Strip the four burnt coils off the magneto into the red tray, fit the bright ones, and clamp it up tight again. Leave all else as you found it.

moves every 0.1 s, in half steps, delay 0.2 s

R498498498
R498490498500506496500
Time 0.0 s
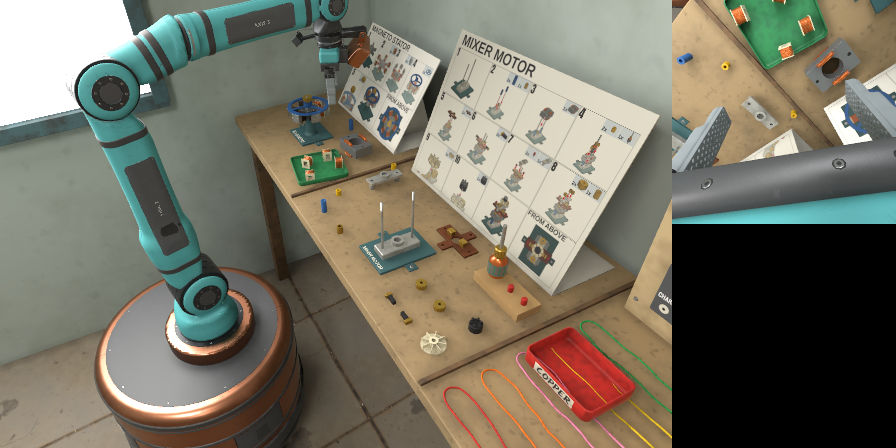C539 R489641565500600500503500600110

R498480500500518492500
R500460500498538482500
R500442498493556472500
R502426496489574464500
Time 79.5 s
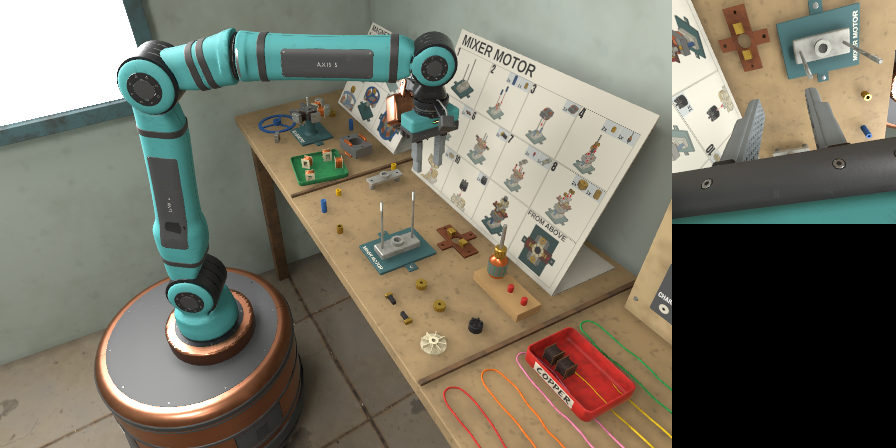C539 R538647480500600499409500458040

R422508644
R422512644
R422516644
R424518644
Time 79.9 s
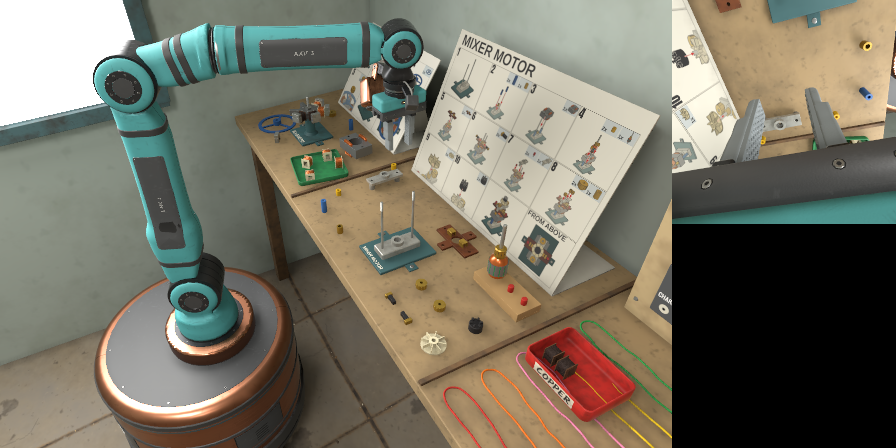C539 R525647505500600499409500458040

R424520644
R424524642
R424524642
R424524642
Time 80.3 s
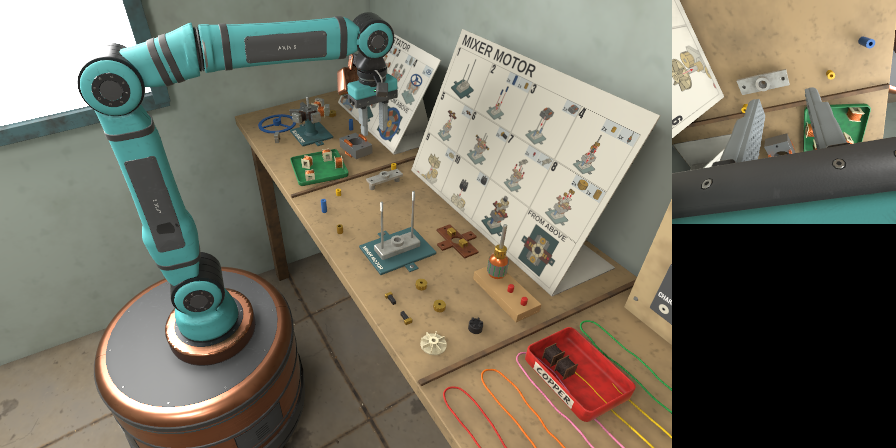C539 R512651530500600499409500458040

R424522644
R426524644
R426524644
R424524644
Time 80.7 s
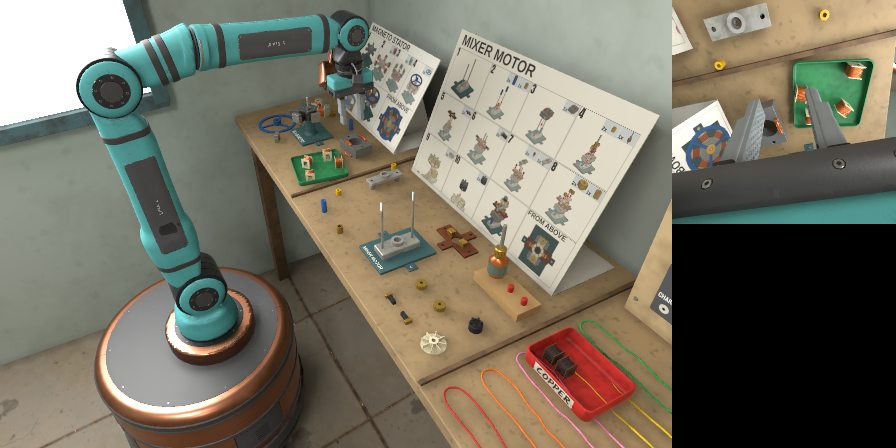C539 R499655554501600499409500458040

R424524644502502502500
R424524644
R426532642
R431540632
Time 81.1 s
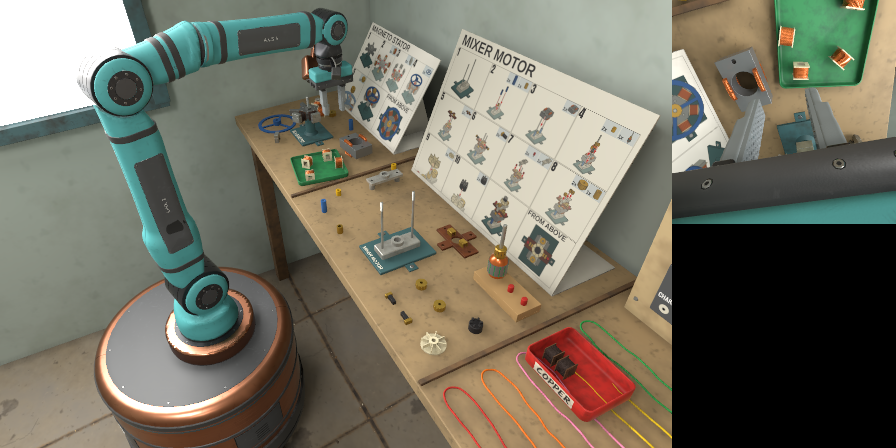C539 R486659578500600499409500458040

R445556601
R464568567
R483570532
R494562514
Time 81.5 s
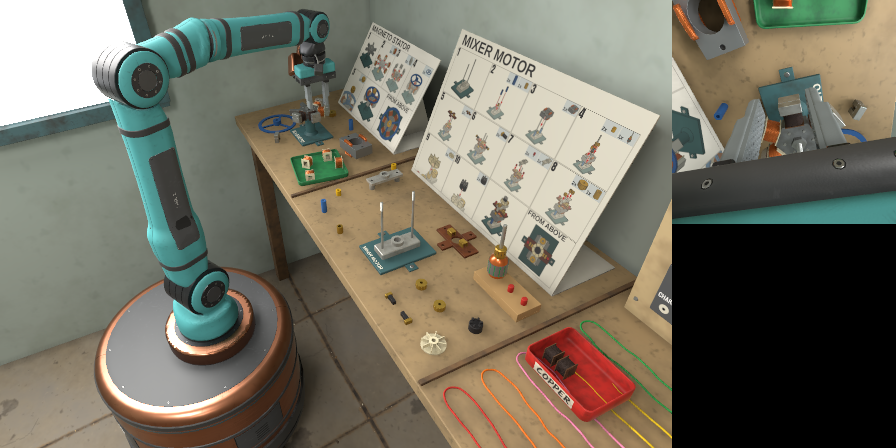C539 R475666601500600499409500459040

R498540504
R498520500502500500460
hold
hold
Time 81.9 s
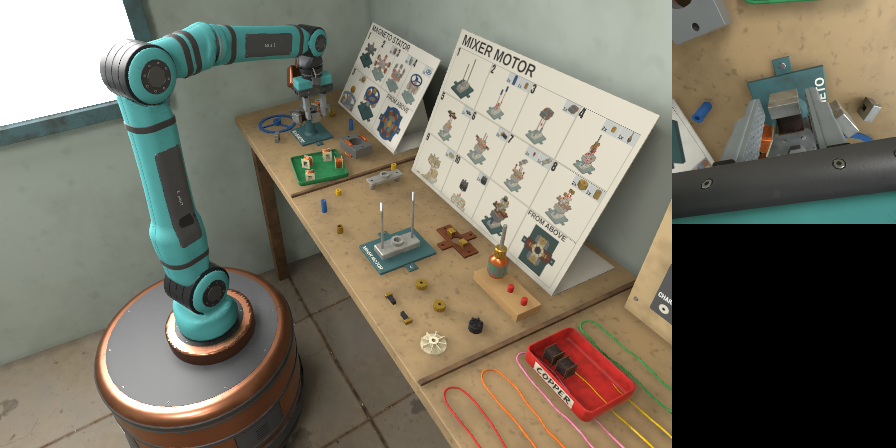C539 R473678605500600499409499459040

hold
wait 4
R498498494
hold
hold
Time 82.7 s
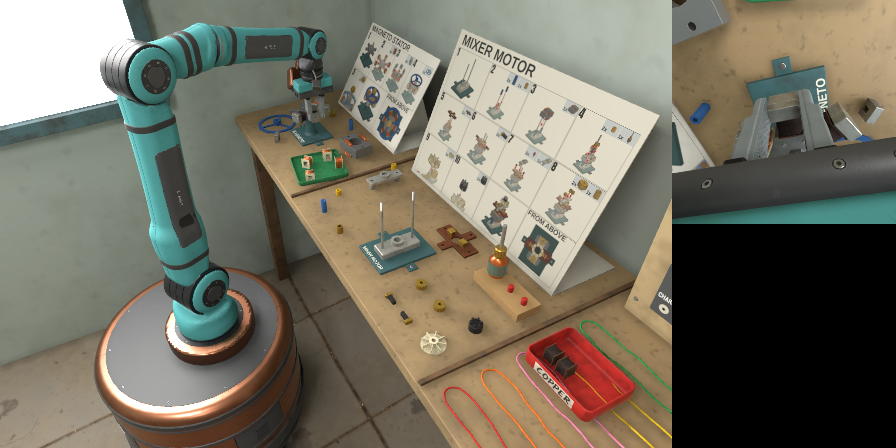C539 R473678605500600500409500459028

hold
R498480496
R498460494
R492438492
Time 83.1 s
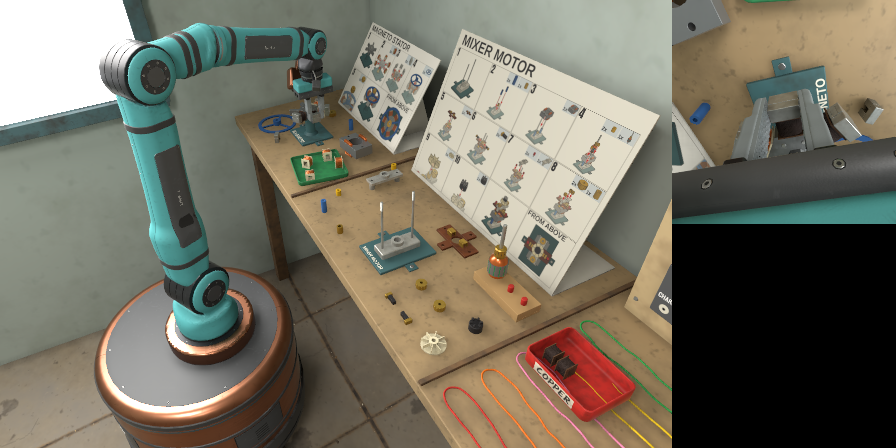C539 R472678605500600500409500459028

R478434487
R441452471
R407480456
R381516445
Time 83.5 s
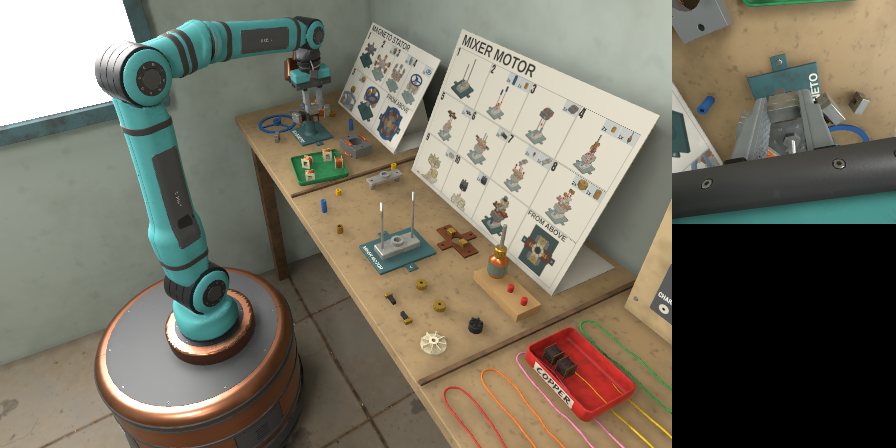C539 R471669604500600500409500459028

R376548441
R395588451
R421614462
R453620477
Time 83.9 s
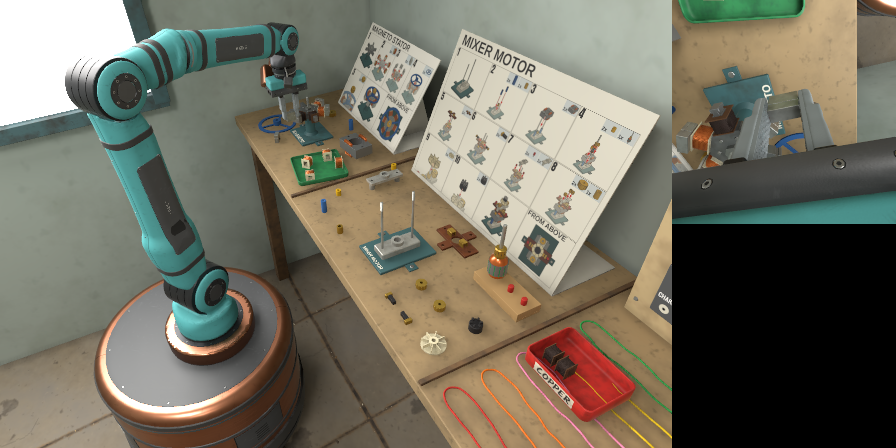C539 R452673595500600500409500459028

R476606489
R492576496
R496548498
hold
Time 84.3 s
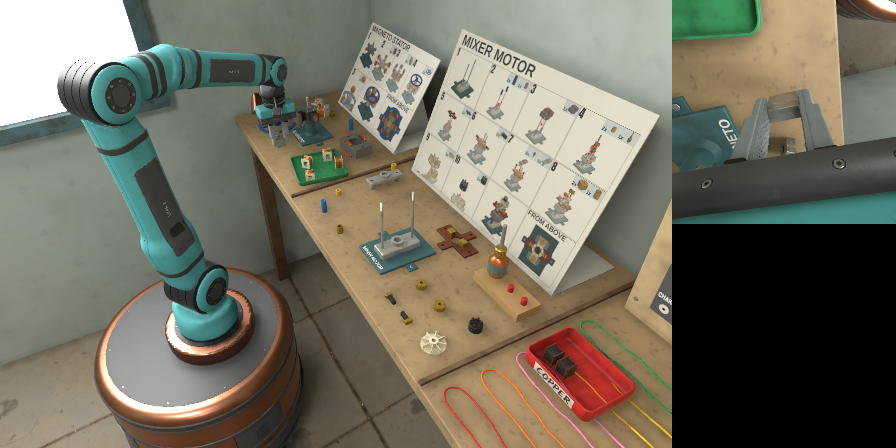C539 R444693592500600500409500459028

R498506498
hold
hold
R498498498500500500512
hold
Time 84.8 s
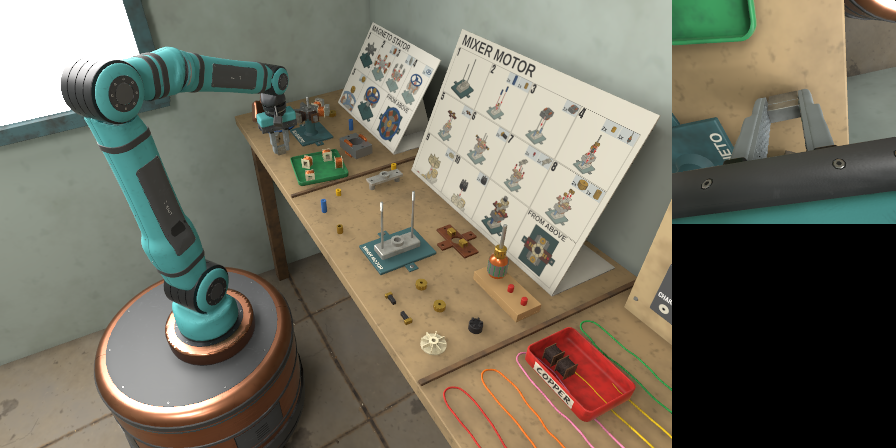C539 R444697591500600500409500459028

hold
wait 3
R500470500
R500438500
R510394506
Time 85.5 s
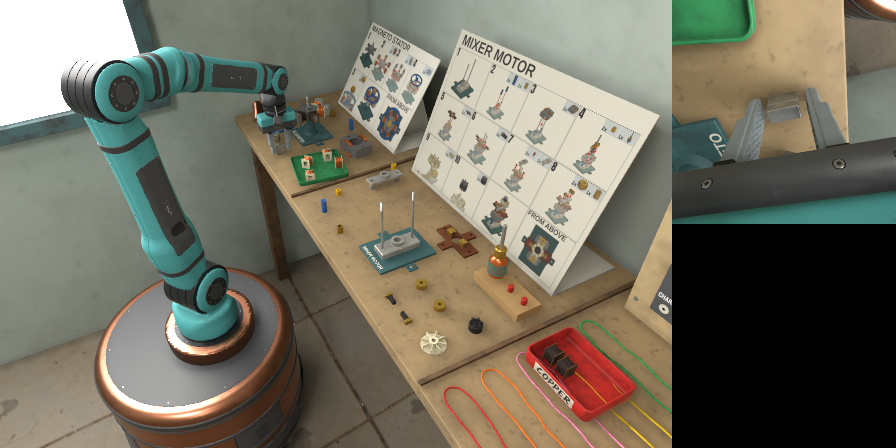C539 R444697591500600500409500459040

R524368515500500498495
R555368535
R583388554500500500500
R610428571
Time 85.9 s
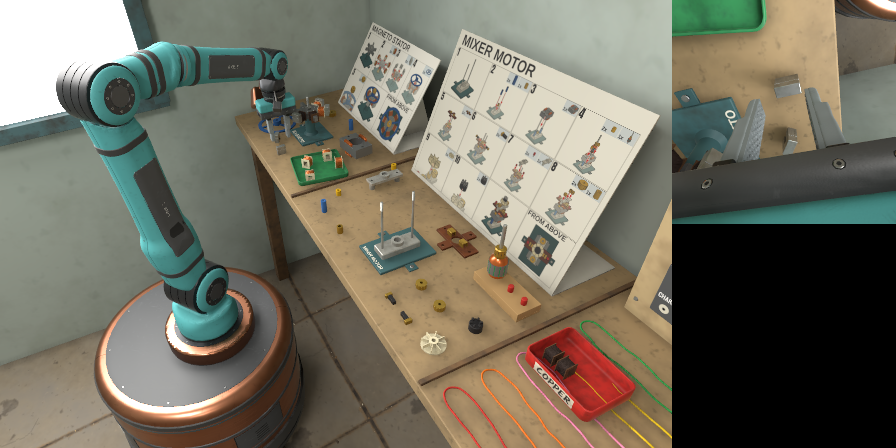C539 R445683592500600500409500459038

R620464577
R600508564
R569538544
R535556521
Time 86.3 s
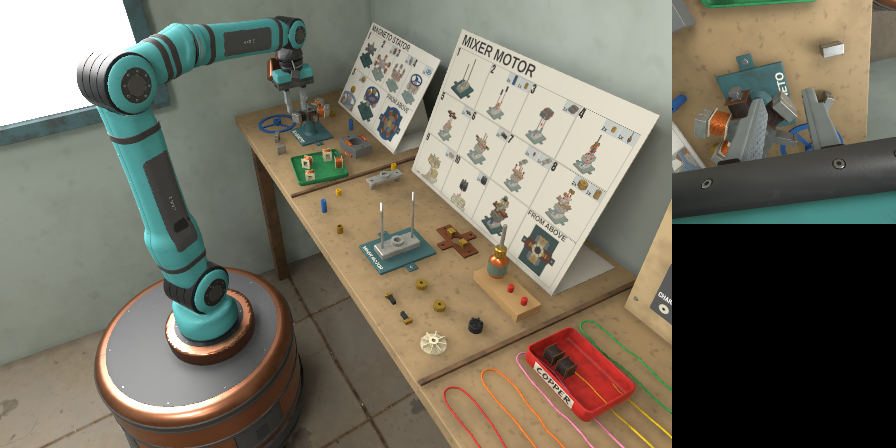C539 R461668603499600500409499459035

R512556508
R502540500
R498522498500500498465
hold
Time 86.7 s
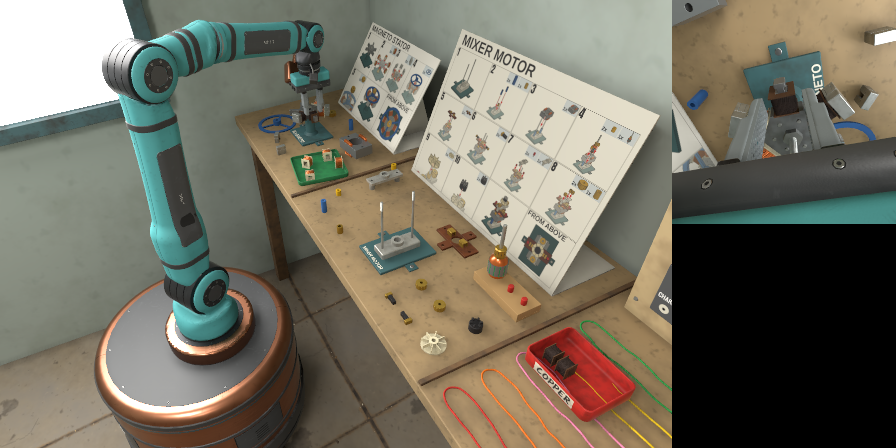C539 R471676609499600500409499459035

hold
hold
hold
hold
R506500484
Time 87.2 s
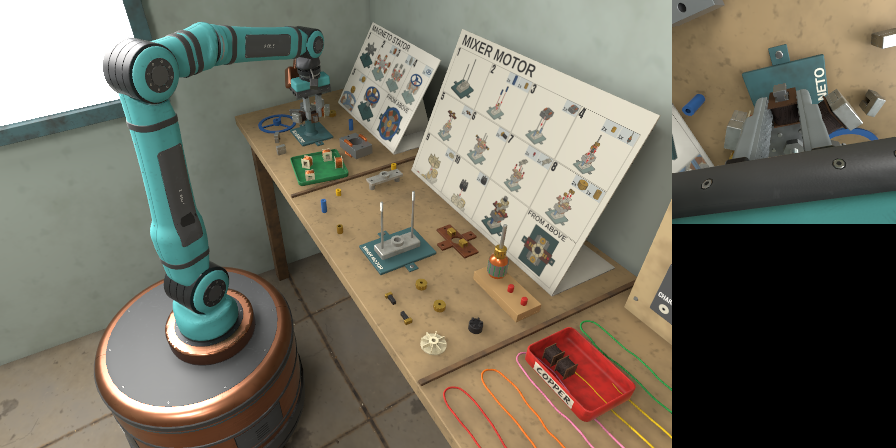C539 R471679609500600500409500459025

R511500470
R519500454
R523496445
R530484425
R540468405
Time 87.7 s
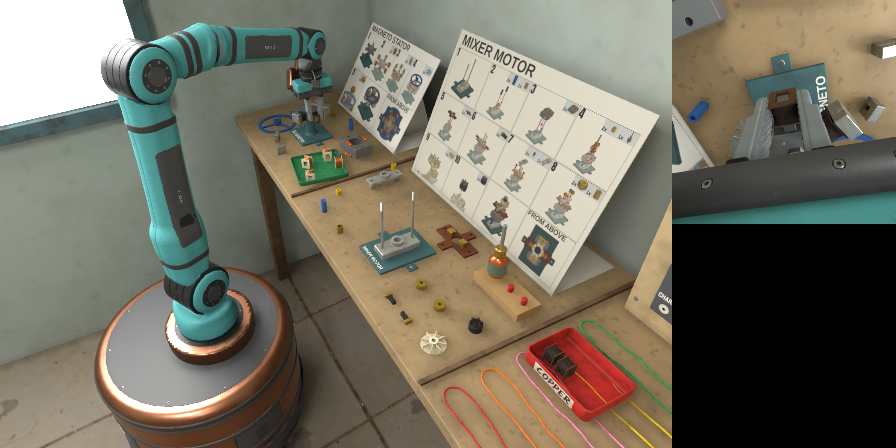C539 R473679605500600500409500459025

R547446383
R553432371500500500500
R555424363
R557422361
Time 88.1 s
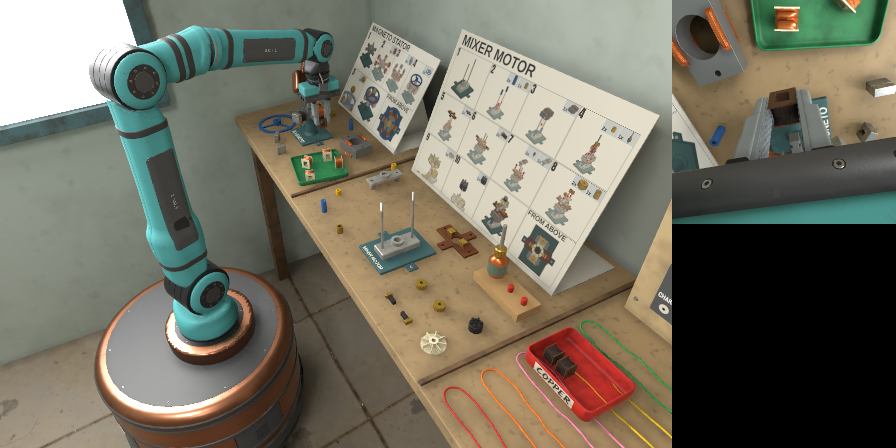C539 R479675591500600500409500459025

R557422361
R558422358
R558426356
R560432354
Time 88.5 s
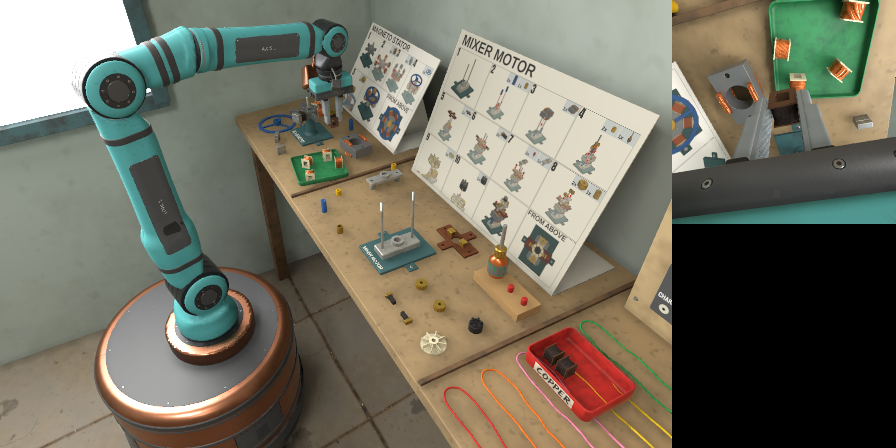C539 R489663568499600501409500459025

R562444352
R564456350
R568470348
R568480348
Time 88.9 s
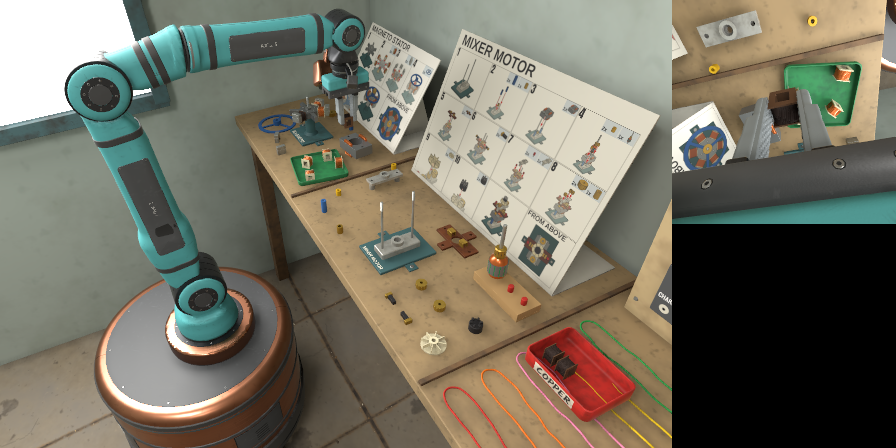C539 R499651544500600501409500458025

R572488348
R572494348
R574496346
R574498348
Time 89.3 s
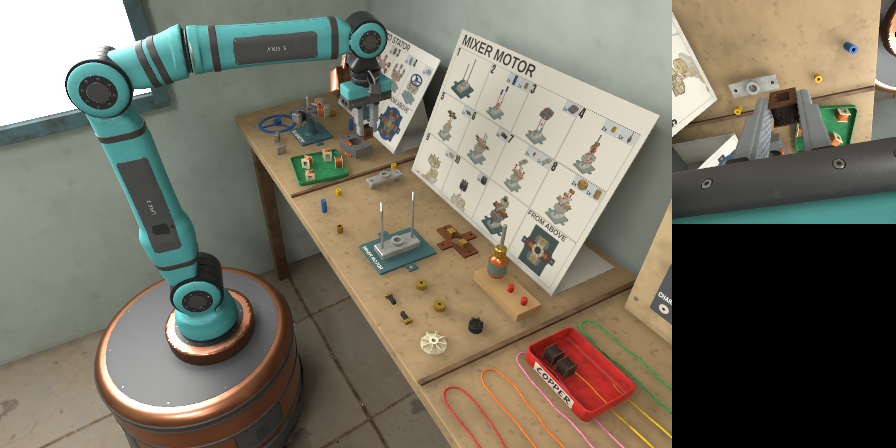C539 R511647518499600501409500459025

R576498348
R576498350
R578498350
R578498350
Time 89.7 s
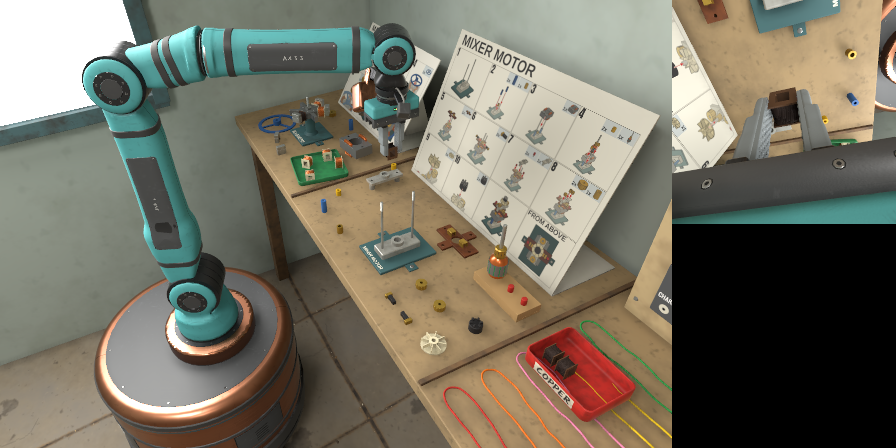C539 R524647493500600501409500458025

R578498350
R578498350
R580500352
R582502352
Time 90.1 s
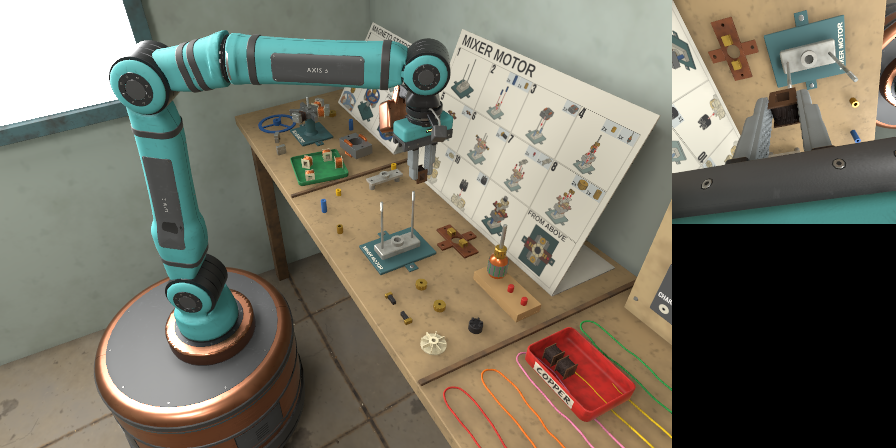C539 R537647467500600501409500459025

R582512354
R582524358498498500500
R581542362
R581556368
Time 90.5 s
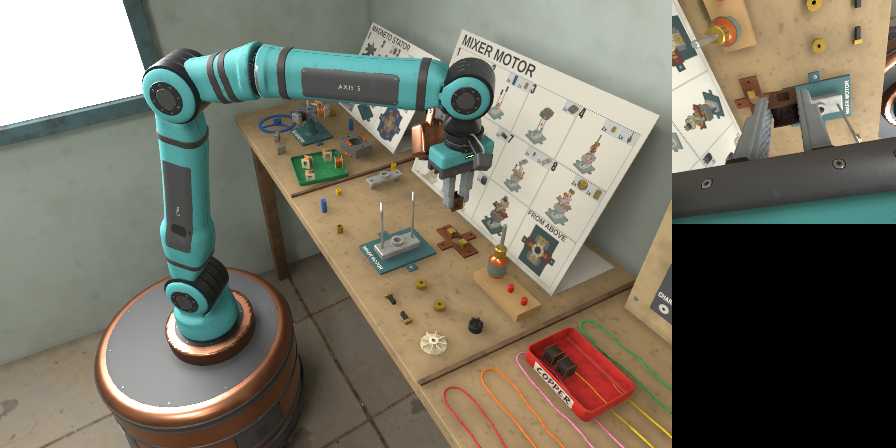C539 R551648442500600501409500459025

R579568370
R579574374
R579576376
R579576378
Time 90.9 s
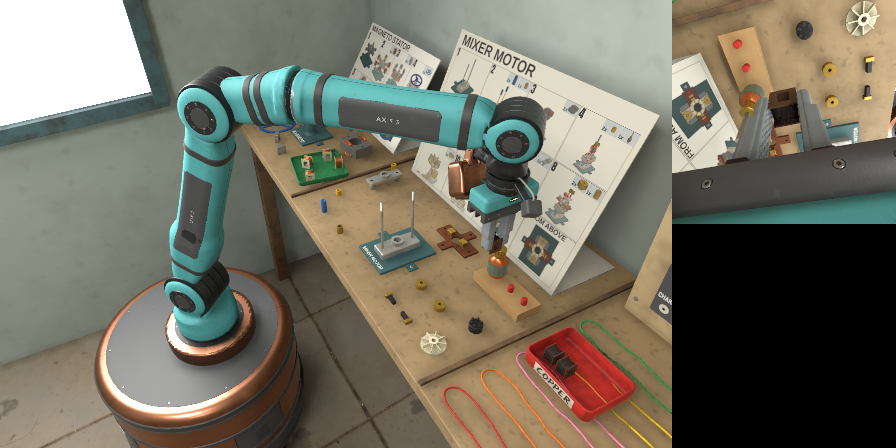C539 R565657419499600501409500458025

R579576380
R579576380
R577572382
R573568388
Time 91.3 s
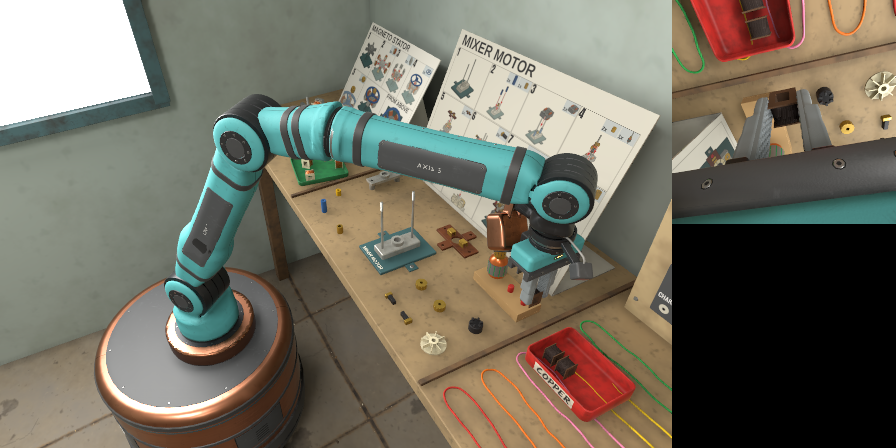C539 R579670398499600500409500458025

R558554413
R540538437
R521518467
hold
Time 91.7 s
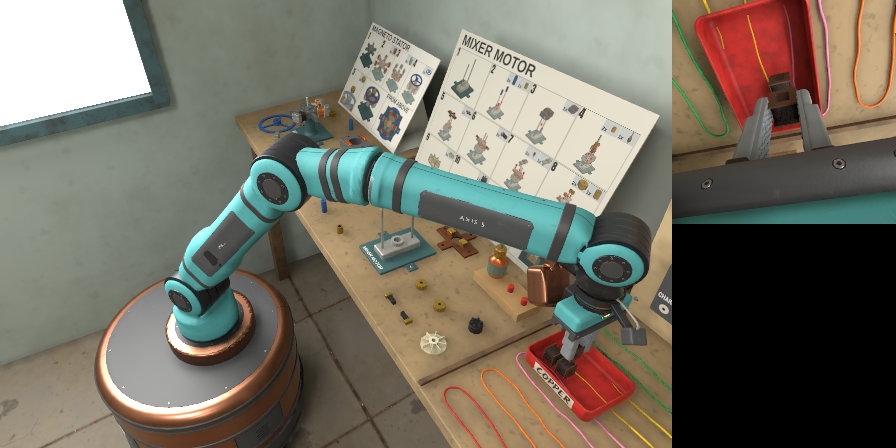C539 R592683378499600501409499458025

hold
hold
hold
hold
R498496504
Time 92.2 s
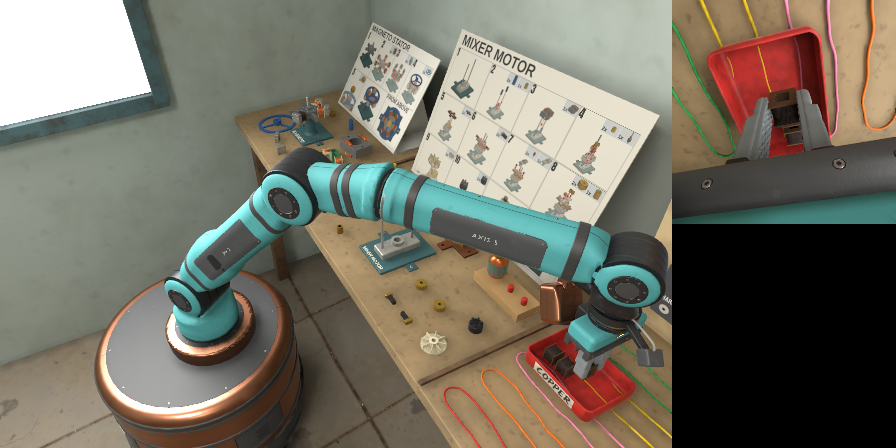C539 R594685374500600500409500458025

R498494506
hold
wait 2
R498512502
R498528502
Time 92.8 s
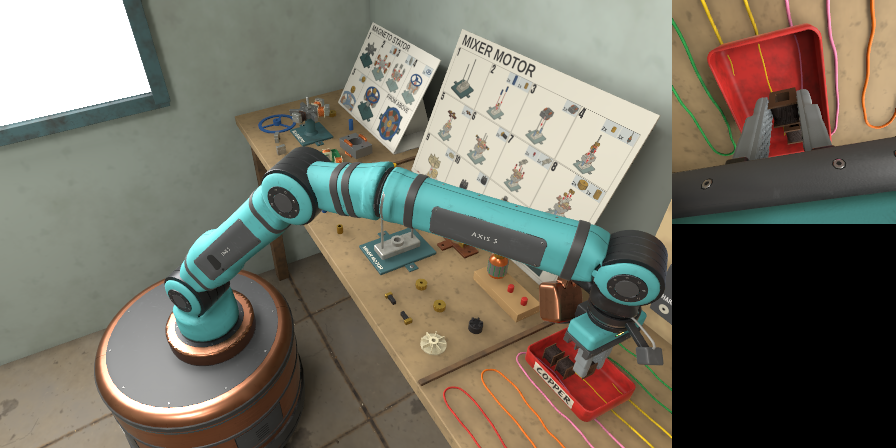C539 R594685374500600500409500458025

R498544502
R498548502
R498538502
R496526502
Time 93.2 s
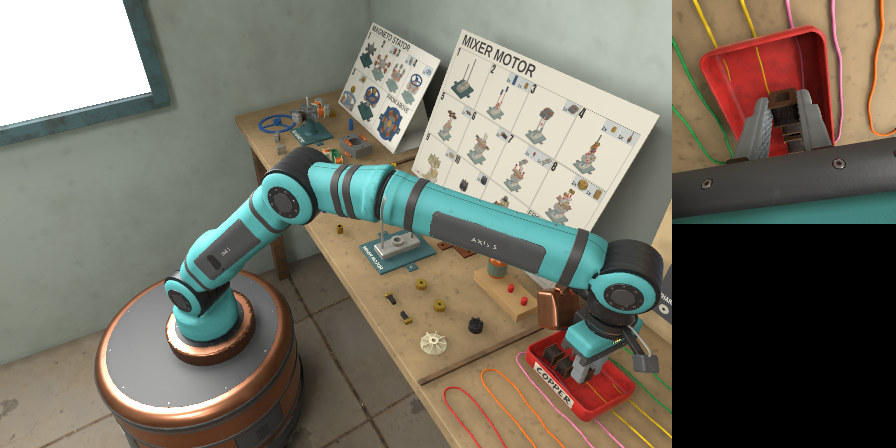C539 R594691374500600500409500458025

R498510502
R498502502
hold
R498498502
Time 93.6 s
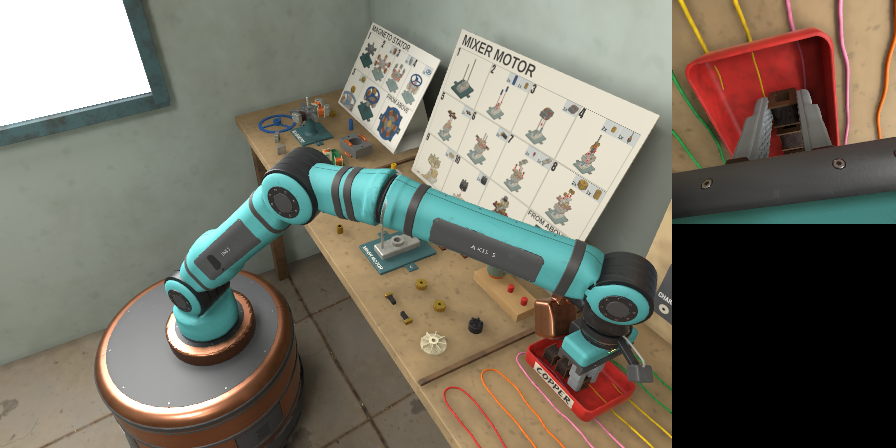C539 R594695374500600500409500458025

hold
hold
hold
R498498502500500500510
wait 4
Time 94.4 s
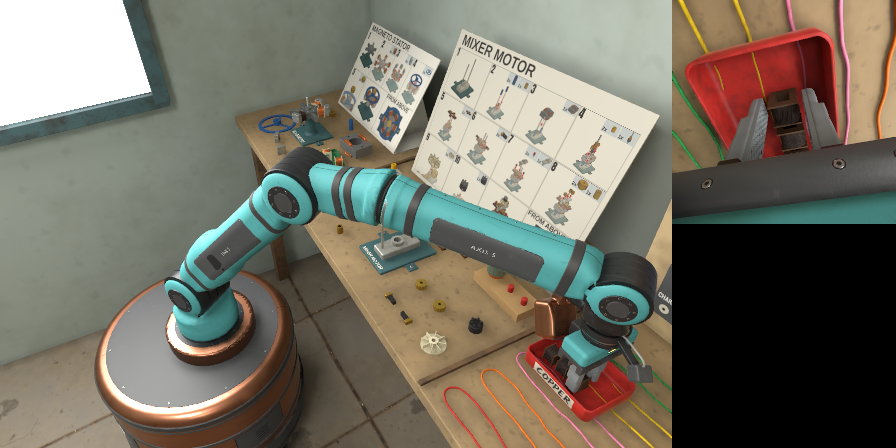C539 R594696374500600500409500458035

hold
R498470502
R496440504
R486398516500502498500
R475372537500504498500
R454372567500508498500
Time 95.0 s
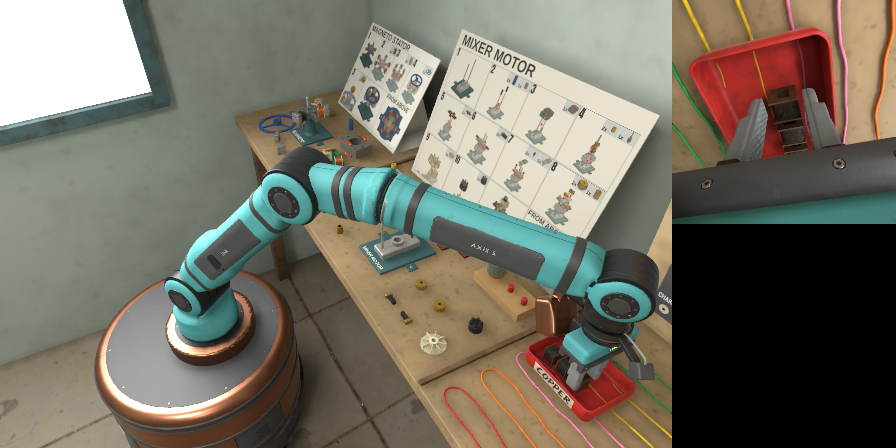C539 R594692374499600500409499458035

R436388594500512500500
R421418614500514500500
R413436624500516500500
R409446630500516500500
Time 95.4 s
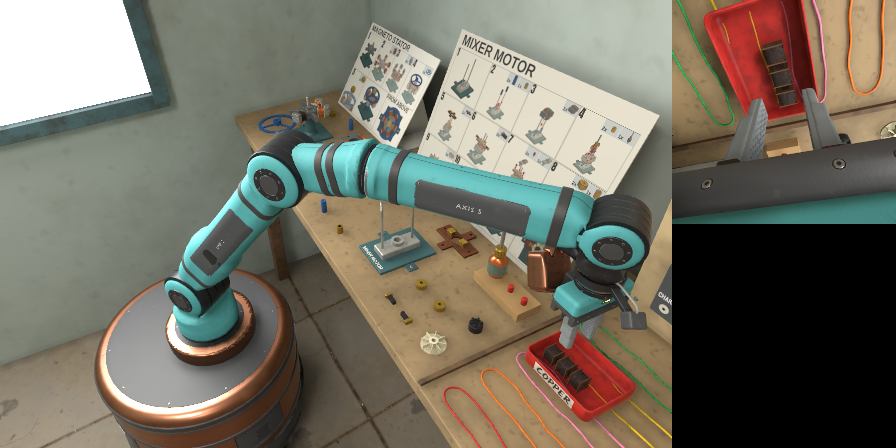C539 R588672383500600500408500461035

R409450632500518502500
R409452632500518502500
R409458632502518500500
R407462634502516500500
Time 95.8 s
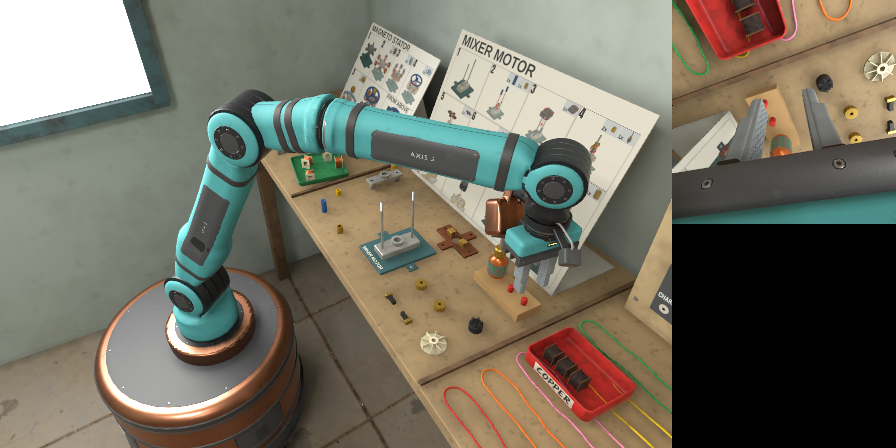C539 R573662405500600499404500471035

R407468634502516500500
R409476638500516500500
R409484638500518500500
R409490640500518500500
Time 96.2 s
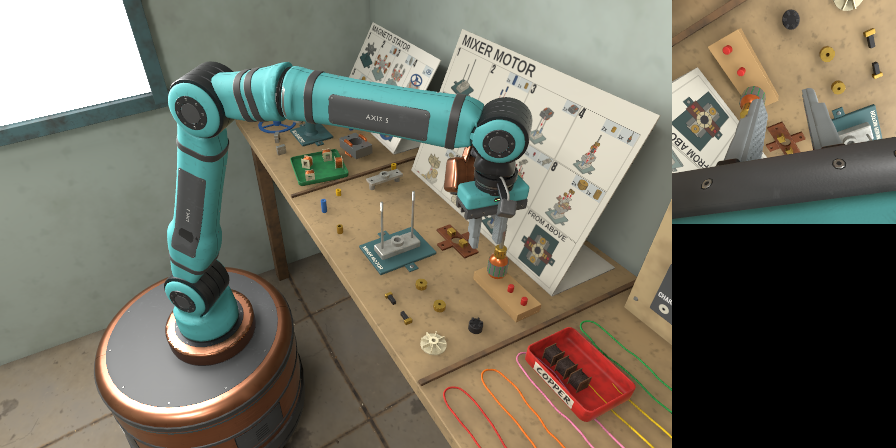C539 R558656427500600500402500480035

R409494640502518500500
R409498640502518500500
R411498640502518500505
R411498640502518502500
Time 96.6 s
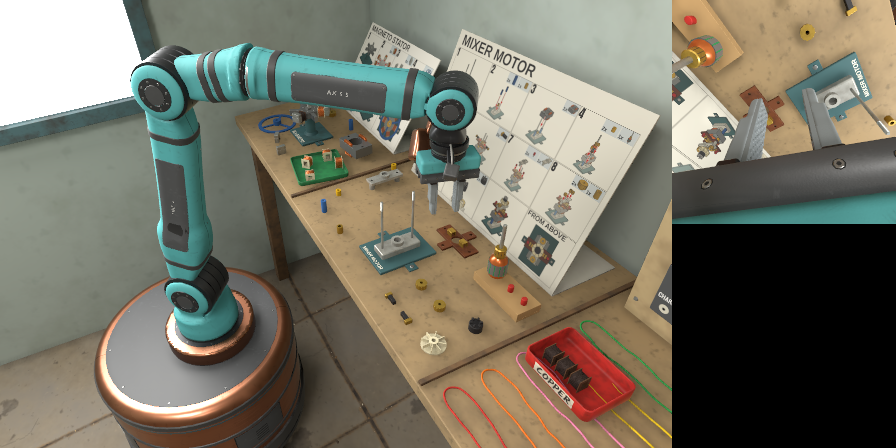C539 R543654451500600499400500491035

R413496640502518502500
R413498640502518500500
R416498642502518500500
R416500642502518500500
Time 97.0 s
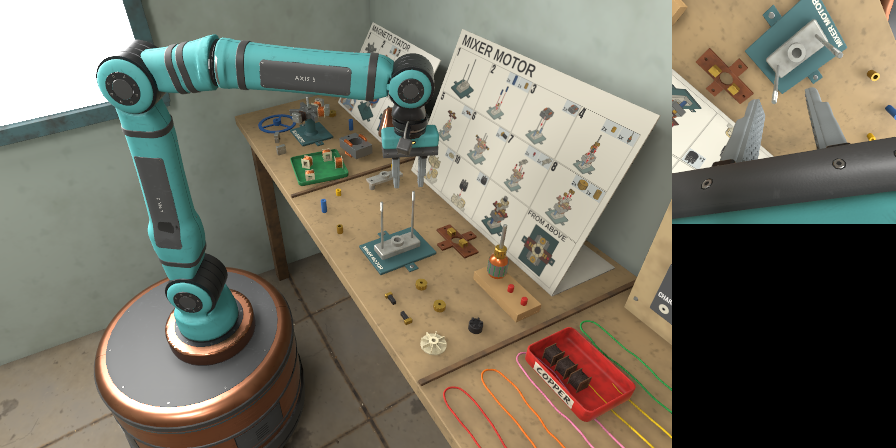C539 R528654475500600499400500502040

R418502642502518500500
R418504642502518500500
R418506644502518500500
R420508644502518500500
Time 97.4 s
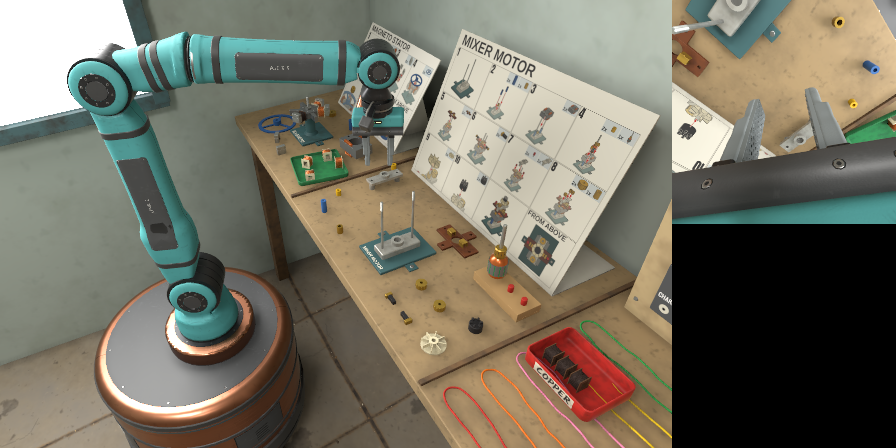C539 R513655499500600499401500513040

R422508644502520500500
R422510644502520500500
R422510646502518502500
R420512646502518502500
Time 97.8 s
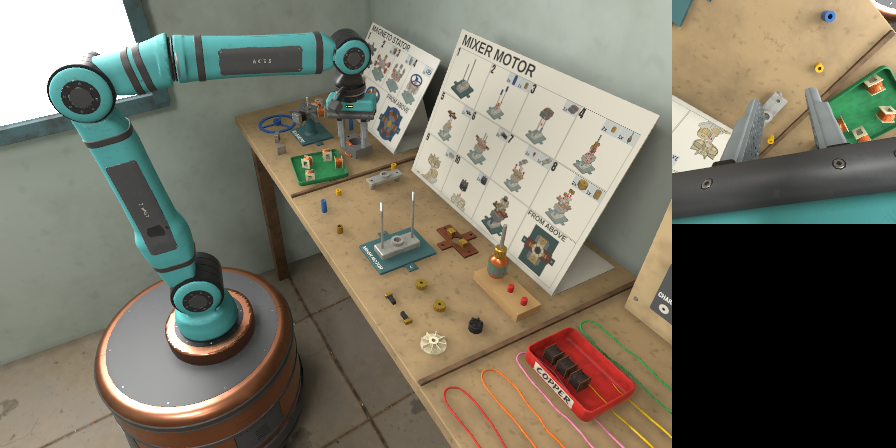C539 R499656524501600499403501524040

R422512646502518502500
R422512646502520500500
R424512648502518500500
R426512648502518500500
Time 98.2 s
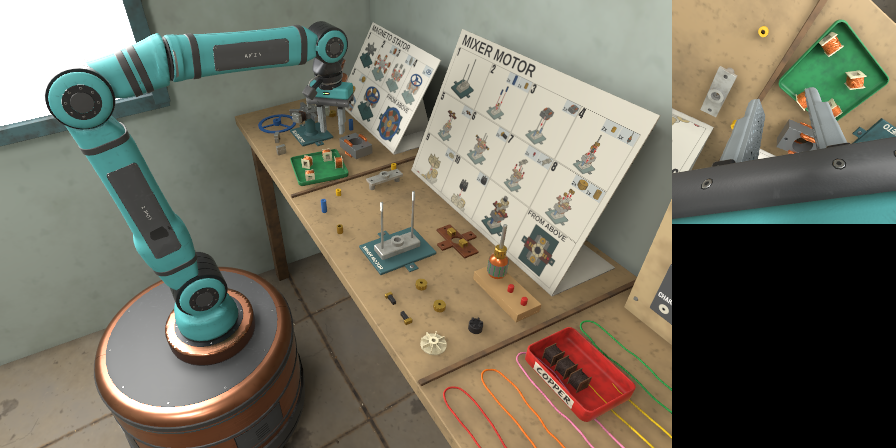C539 R486659548500600499406500535040

R426512650502518500500
R428510650504520500500
R428512650504520502500
R430520646502520502500
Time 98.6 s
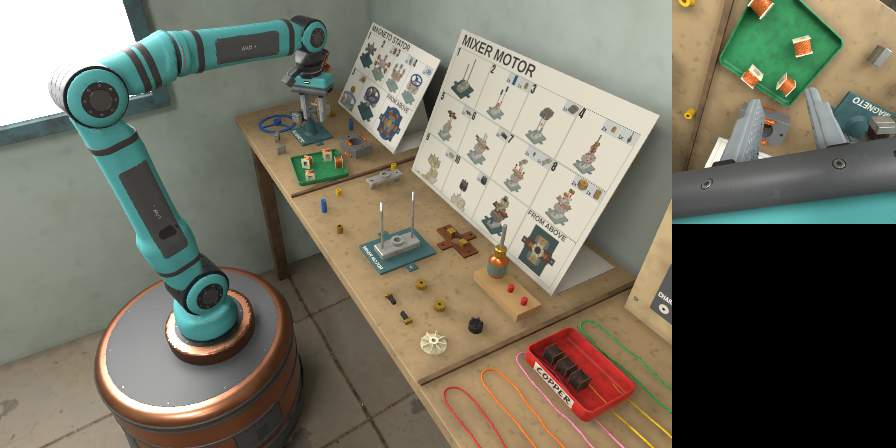C539 R473661573501600499411501545040

R433530636502518502500
R447548607502514500500
R464562571
R483566534
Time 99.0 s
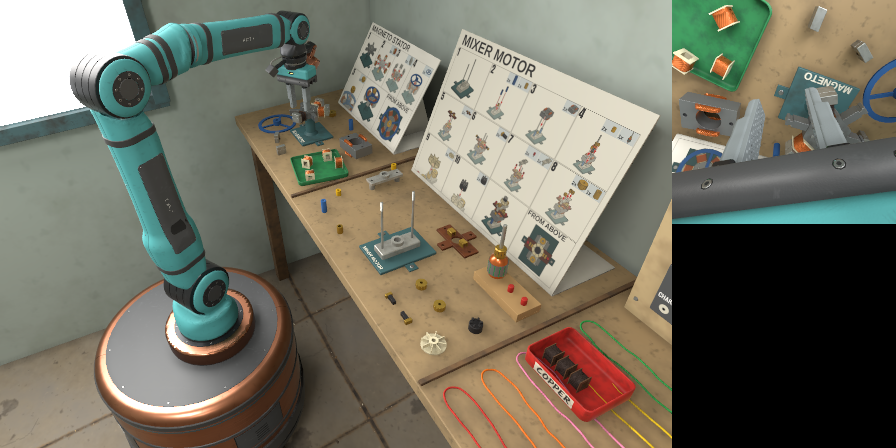C539 R461665598500600499416501555040

R494560514
R498538504
R498520500500500500460
hold
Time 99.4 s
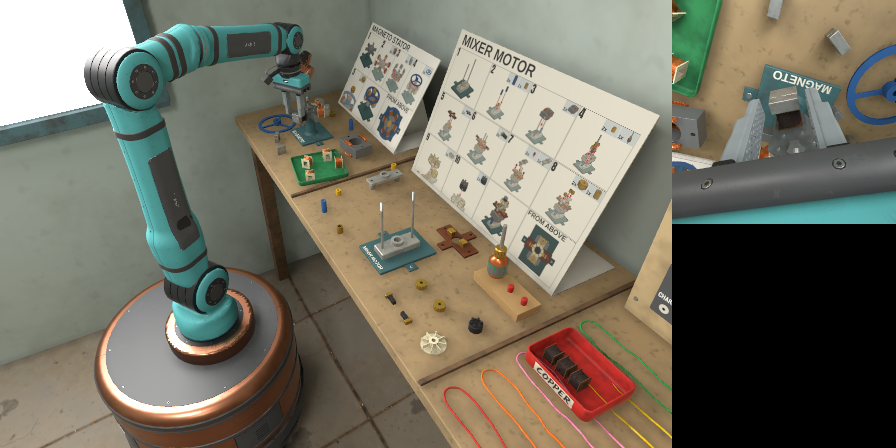C539 R457676607500600500418500558040

hold
hold
hold
hold
R498480500
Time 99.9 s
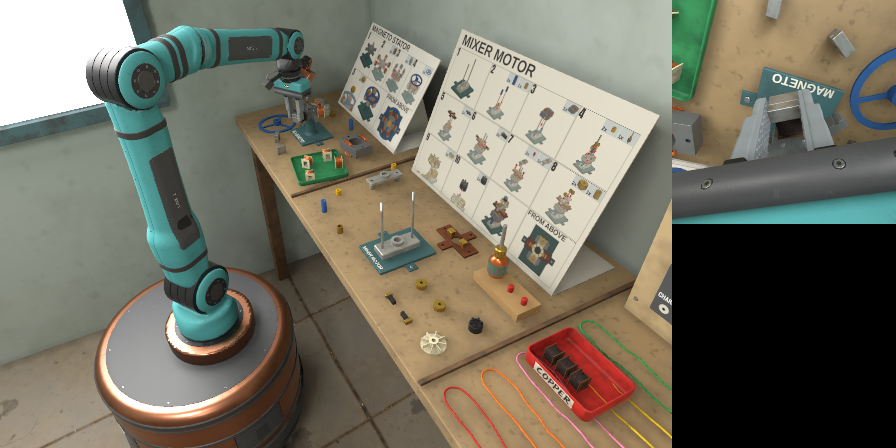C539 R457678607500600500418501558028

R496460500
R492438502
R482434506
R456462517
R429502528
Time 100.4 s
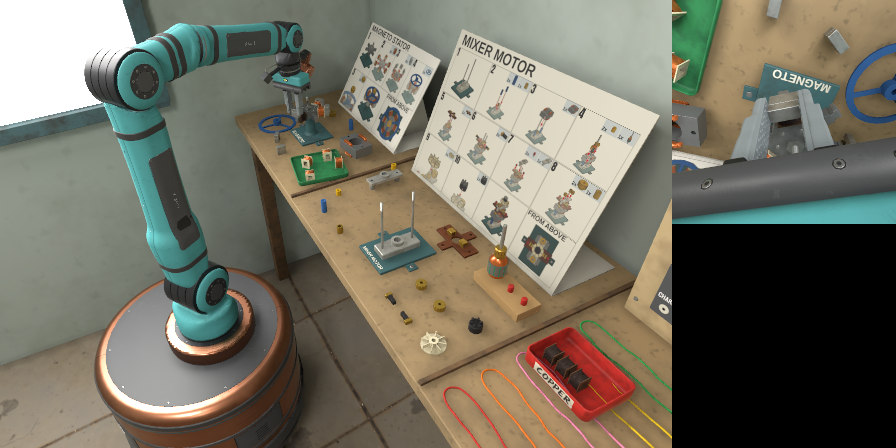C539 R456672607500600500418501558028

R399542539
R383566547
R377584549
R385592547
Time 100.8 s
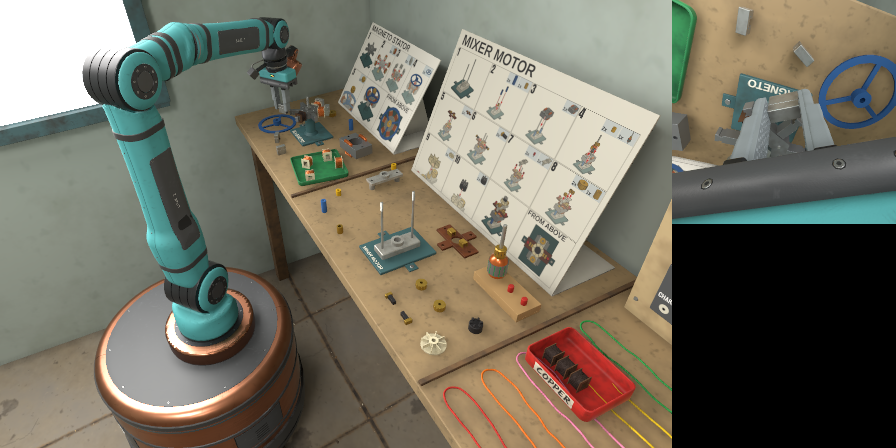C539 R444673612501600499418501558028

R411594534
R441588521
R470570509
R488546502
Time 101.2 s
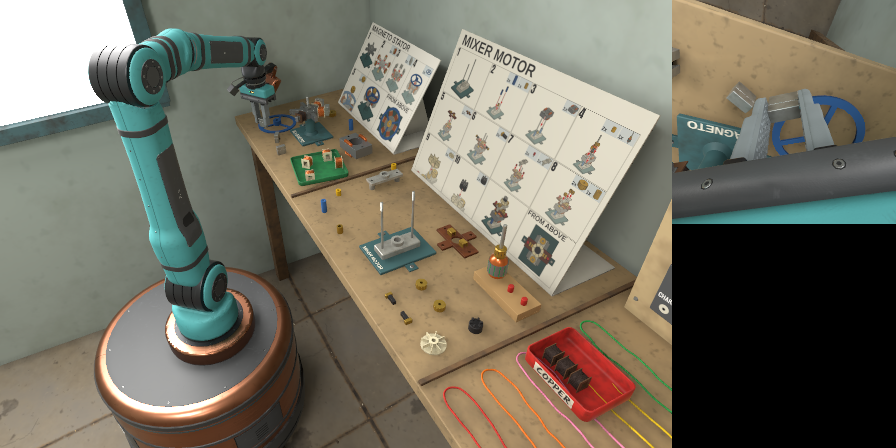C539 R426689620501600499418501558028

R498522500
R500508498
hold
R498498498
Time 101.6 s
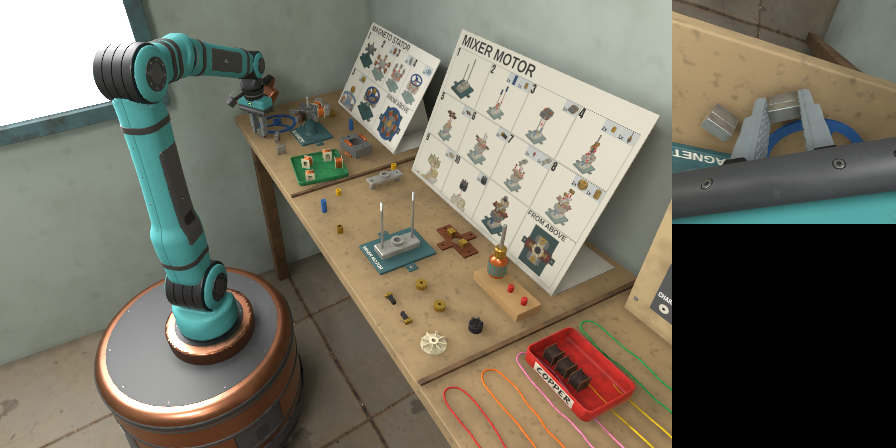C539 R424697621500600500418500558028

hold
hold
hold
R498498496
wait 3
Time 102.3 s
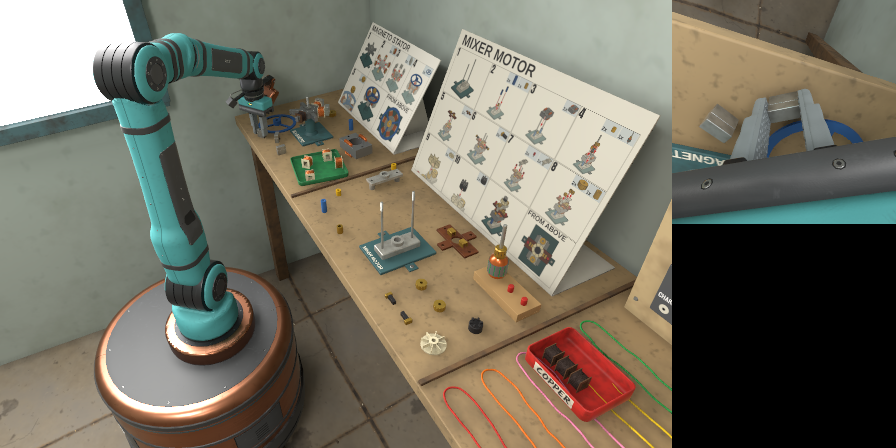C539 R424697621500600500418500558028

R500498498500500500512
hold
hold
hold
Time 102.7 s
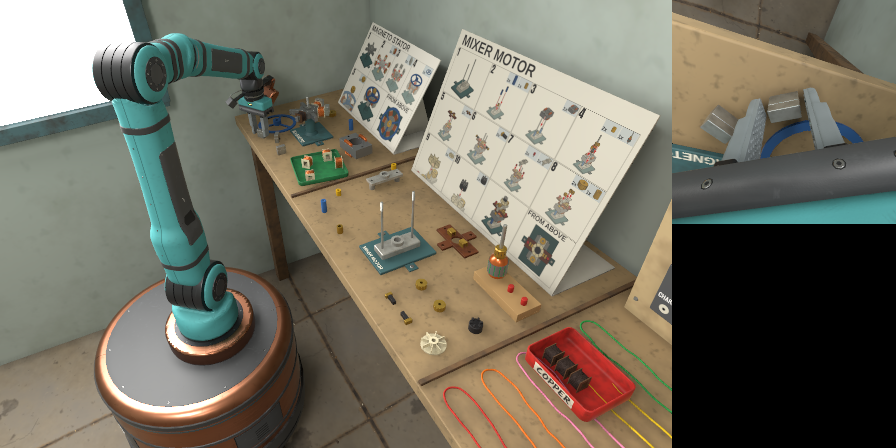C539 R424697620500600500418500558040

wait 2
R498472498
R502446496
R530414489
R562402480502500500495
R599400470
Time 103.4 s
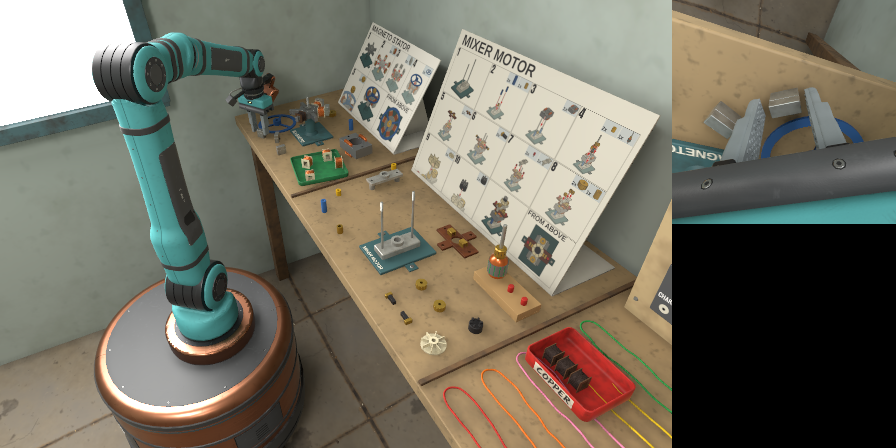C539 R424694620500600500418500558040

R621406463
R633420459
R631438461
R603476467
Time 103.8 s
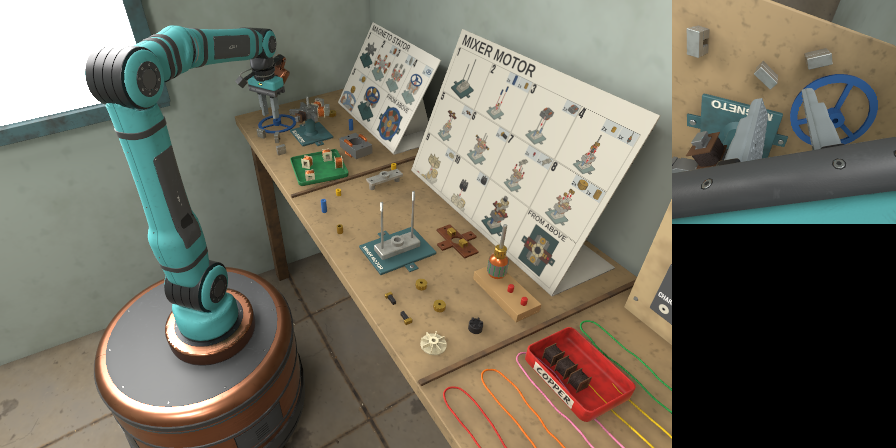C539 R438678616500600501418499558035

R571512478
R536542489498500498500
R514552494
R502540496
